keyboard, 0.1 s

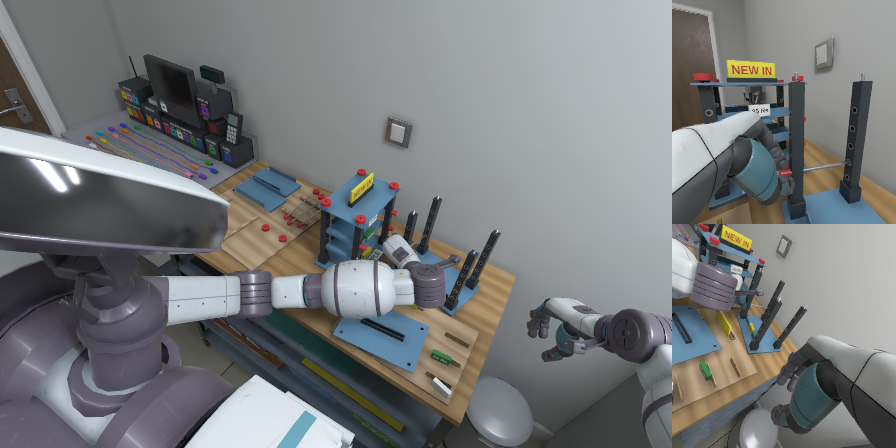R 492 693 401, -1 100 1, 4 -1 100, 33, tips 22 31 154, 33 84 155, 9 84 154. L 236 793 751, 20 77 60, 68 34 -65, 3, tips 21 -40 153, 24 -70 155, 9 -56 78. Base. Camera 890, 3 67 74, 100 -5 0

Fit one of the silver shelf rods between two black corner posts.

L> x3 thumb -1 5 1 index 0 -4 1
